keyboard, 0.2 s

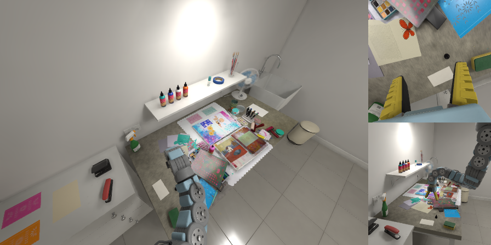R -64 844 332, 0 100 0, 41 0 -91, 92. Base. Camera 1025, 0 74 67, 100 0 0

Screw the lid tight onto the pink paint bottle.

> d1 f13 s10
